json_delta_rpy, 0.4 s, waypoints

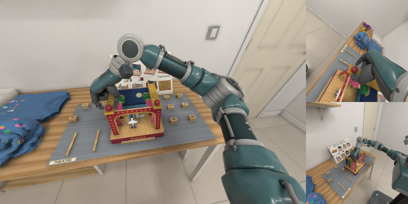R 477 42 224, 1 4 -100, 13 99 4, 17, tips 15 24 124, 16 70 126, 6 43 73, -10 41 64, -22 40 57. Base. Head -17 40. Camera 135 -27 498, 73 -22 -64, -29 -96 0

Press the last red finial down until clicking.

{"arm": {"position": {"x": -31.6, "y": -0.8, "z": 30.0}, "rotation": {"roll": -0.3, "pitch": 0.1, "yaw": 0.1}, "grip": 0.19, "thumb": {"thumb_x": 0.2, "thumb_y": -0.4, "thumb_z": 0.0}, "index": {"index_x": -0.1, "index_y": -0.2, "index_z": -0.1}, "middle": {"middle_x": 0.0, "middle_y": 0.2, "middle_z": 1.4}, "ring": {"ring_x": 0.4, "ring_y": -0.6, "ring_z": 1.6}, "little": {"little_x": 1.1, "little_y": -0.3, "little_z": 2.3}}, "base": {"forward": 0.3, "left": -0.9, "turn_left": 0.0}, "head": {"pan": 0.1, "tilt": 0.0}}
